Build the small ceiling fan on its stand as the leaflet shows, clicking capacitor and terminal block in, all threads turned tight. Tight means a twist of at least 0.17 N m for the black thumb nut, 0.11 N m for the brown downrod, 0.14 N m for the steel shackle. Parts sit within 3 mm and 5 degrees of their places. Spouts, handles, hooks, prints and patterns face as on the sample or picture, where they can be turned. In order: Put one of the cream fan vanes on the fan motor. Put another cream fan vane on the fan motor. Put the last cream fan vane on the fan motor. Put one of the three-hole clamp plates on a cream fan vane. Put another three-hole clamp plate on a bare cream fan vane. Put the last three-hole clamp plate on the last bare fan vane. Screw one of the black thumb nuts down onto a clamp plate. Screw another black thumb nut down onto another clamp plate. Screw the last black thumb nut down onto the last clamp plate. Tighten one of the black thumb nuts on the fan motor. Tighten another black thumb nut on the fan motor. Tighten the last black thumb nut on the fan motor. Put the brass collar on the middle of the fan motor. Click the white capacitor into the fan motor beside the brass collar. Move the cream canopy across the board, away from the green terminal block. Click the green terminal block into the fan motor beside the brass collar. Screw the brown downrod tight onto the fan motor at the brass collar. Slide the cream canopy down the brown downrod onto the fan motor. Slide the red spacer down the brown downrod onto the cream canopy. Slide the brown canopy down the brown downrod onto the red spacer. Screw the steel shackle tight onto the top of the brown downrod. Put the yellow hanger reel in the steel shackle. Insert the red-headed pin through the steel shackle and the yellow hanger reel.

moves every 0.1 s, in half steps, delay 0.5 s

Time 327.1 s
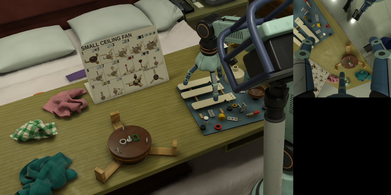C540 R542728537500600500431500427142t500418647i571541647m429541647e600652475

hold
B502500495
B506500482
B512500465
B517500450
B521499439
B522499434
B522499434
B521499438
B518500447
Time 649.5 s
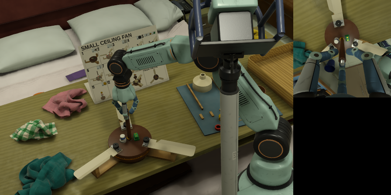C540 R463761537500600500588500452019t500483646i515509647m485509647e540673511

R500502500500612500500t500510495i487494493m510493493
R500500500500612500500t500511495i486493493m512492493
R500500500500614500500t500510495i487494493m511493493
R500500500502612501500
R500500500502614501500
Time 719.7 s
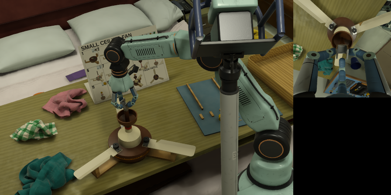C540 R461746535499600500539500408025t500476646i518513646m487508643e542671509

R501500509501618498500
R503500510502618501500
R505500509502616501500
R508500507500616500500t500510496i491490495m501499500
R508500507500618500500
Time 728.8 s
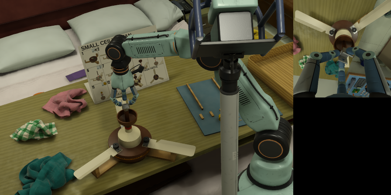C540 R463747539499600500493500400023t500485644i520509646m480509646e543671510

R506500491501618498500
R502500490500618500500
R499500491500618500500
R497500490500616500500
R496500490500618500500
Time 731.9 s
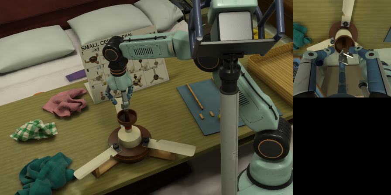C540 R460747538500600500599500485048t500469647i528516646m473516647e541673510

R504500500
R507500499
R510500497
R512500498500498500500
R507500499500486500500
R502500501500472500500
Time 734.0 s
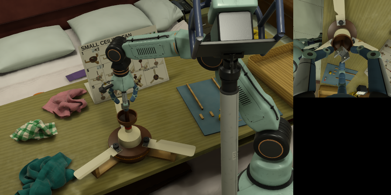C540 R463747537500600500463500593050t500468647i528516646m471516647e543671509

R500500500500382500500
R500500500500382500500
R500500500500380500500
R500500500498382499500
R500500500498384499500
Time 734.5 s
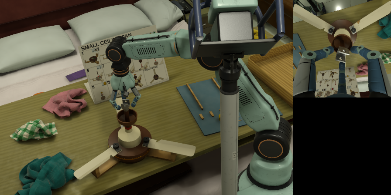C540 R463747537500600500400500508050t500468647i528516646m471516647e543671509

R500500500500384500500
R500500500500382500500
R500500500500390500500
R500500500500402500500
R500500500500436500500
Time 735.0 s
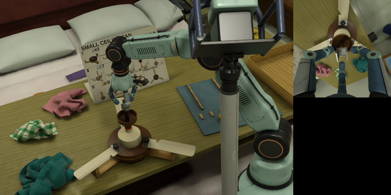C540 R463747537500600499448499414050t500468647i528516646m471516647e543671510

R500500500500468500500
R500500500500486500500
hold
hold
R505500498500500500500t500506500i495497500m505497500
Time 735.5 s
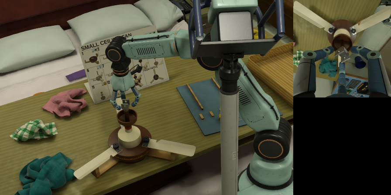C540 R463747537500600500536500407050t500468647i528516646m471516647e543671510

R512500496500498500500t500512500i490494500m511494500
R513500499i490494500
R509500499500498500500t500502499i497498499m504498499
R505500498500498500500t500503497i496498497m505497496
Rt500506496i494497496m509495495
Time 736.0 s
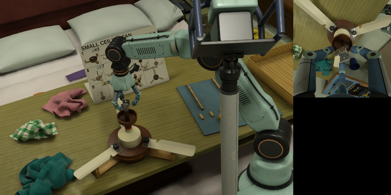C540 R463747537500600500542500409048t500469647i528516646m472516647e543671509

R503500499t500508497m507495496
R503500499500508500500t500510497i494497498m507495497
R501498496500546500500i497498499
R499498491500588500500m506494497
R497500490500608500500i498499500m506492497
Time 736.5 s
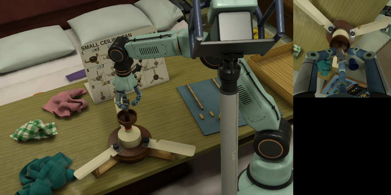C540 R465747537500600500544500410030t500474646i518510644m481512645e545669509

R495500491500612500500
R492500493500612500500
R491500494500612500500
R491500496500612500500t500509497m506491497
R490500498500612500500
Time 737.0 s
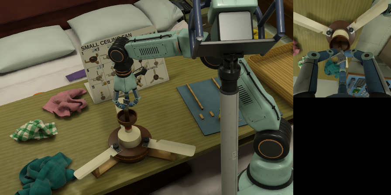C540 R465747536500600500491500400024t500477646i512507642m482513645e545669509

R491500501500612500500
R490500503502612501500
R491500505502612501500i499499500m507490496
R493500506500612500500
R495500507500612500500
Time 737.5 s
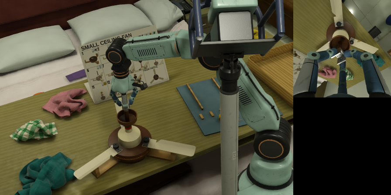C540 R463747535500600500409500458023t500477646i511507642m482512645e543671508

R496500509500612500500
R498500510500612500500
R501500509500612500500t500509497m507489496
R503500510502610501500
R503500508502604501500
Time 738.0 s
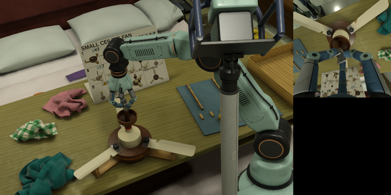C540 R460747536500600500418500558022t500478646i510506642m481513646e541672509

R502500505500566500500
hold
hold
hold
R504500501502542501500t500515494i493496496m513484492
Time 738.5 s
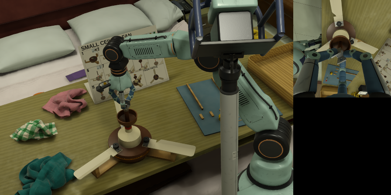C540 R461747538500600500507500600022t500478646i510506642m482513646e541673510

R507502505502584501500t500520491i488493492m519480487
R507502505500600500500m519480487
R507500503500594500500t501520491m519479487
R506500502500558500500i497499500
R501500503500520500500i500500501m515477487
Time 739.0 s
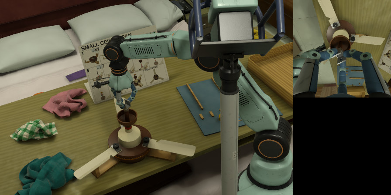C540 R461747539500600500529500596021t500478646i509505642m482513646e541673510

hold
Rt501520490m513476487
R500502504500502500500t501519491m512476488
R500502504500514500500
R501500503501526498500
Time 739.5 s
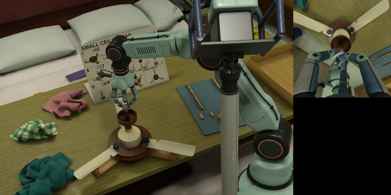C540 R462747539500600500580501560013t500479646i499500636m486514646e543672510

R501500503501520498500t501520491m511475488
hold
hold
R501502503500514500500t501519491m510475489
R503502503500526500500
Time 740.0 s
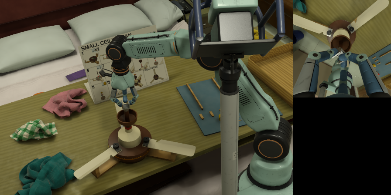C540 R463747539500600499586500552012t500478646i499500636m486514646e543672510

R503500503500520500500t501519491i501500501m509474489
hold
Rt501520491
Rt501520491m507475489
R499502504500492500500t501520491
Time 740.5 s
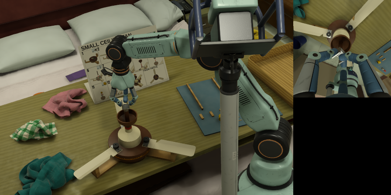C540 R463747539500600499591500541012t500478646i499500636m486514646e543671510

R495502502500452500500t501519491m507475490
R490502503500410500500t502519491i501501500m507476490
R490502498500388500500t502519491m510477489
R492502493500382500500t501520490i499500499m518480487
R494502487500380500500t501520490m523482486
R496502488500388500500t501520490i498499499
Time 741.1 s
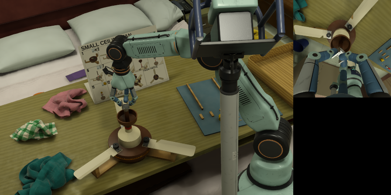C540 R463747539499600499590501544012t500478647i500500637m485513646e543672511

R498500495500430500500t501519490
Rt501519491
R502502501t501519491
Rt501519491
R502502501498498499500t501519490
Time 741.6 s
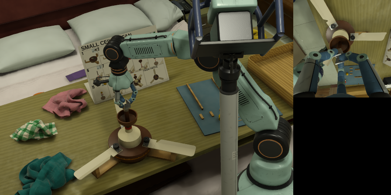C540 R460747538500600500509500600014t500480646i500500636m479511646e541673510

Rt501519490
Rt501519490
R500500500499494502500t501517492i502501501m517479488
R499500497499456502500t501515493i504502503m514481490
R500500494500414500500t501513494i506503504m512483492
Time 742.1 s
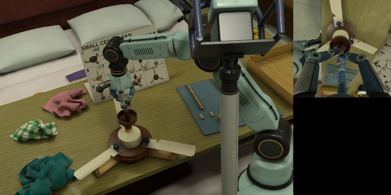C540 R460747538500600500488500599014t500480646i498499636m480511646e541673510

R501500492500394500500t501512495i506504504m511485493
R501502492498392499500t501511495i505503503m510486494
R503502493498390499500t501511496i504502502
R505502493498390499500t501510496m509487495
R507500494498392499500t501510496i502501501m509488495
